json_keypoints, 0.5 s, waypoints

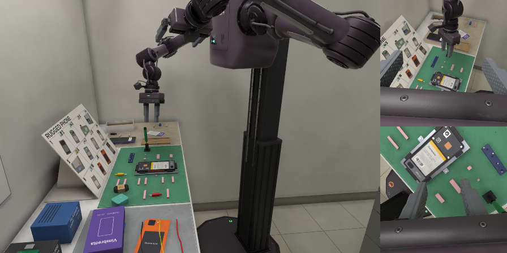R 399 -123 216, 11 24 -96, 68 -73 -10, 45. L 352 174 557, 15 -88 -45, -99 -11 -13, 110. Base. Camera 566 939 562, -30 -89 -34, -95 32 0
{"right": {"points": [385.7, -152.0, 331.2, 377.1, -99.1, 219.0, 421.4, -146.6, 212.2]}, "left": {"points": [333.8, 279.2, 610.8, 288.1, 166.6, 548.5, 416.3, 180.5, 565.2]}, "base": [0.0, 0.0, 0.000]}

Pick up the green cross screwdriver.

{"right": {"points": [408.1, -261.4, 288.0, 397.7, -229.8, 168.2, 418.8, -291.6, 167.8]}, "left": {"points": [333.9, 278.1, 611.2, 288.3, 165.8, 548.6, 416.4, 179.6, 565.3]}, "base": [0.0, -0.1, 0.000]}
